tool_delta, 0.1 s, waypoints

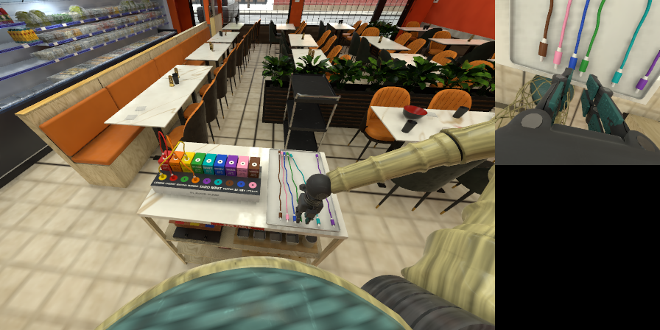R 241 703 365, -1 100 4, 99 1 -11, 27. Base. Head -11 46. Camera 1687, 0 72 70, 100 0 0

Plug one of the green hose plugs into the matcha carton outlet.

R496507502498497500500 B500500500 E504499
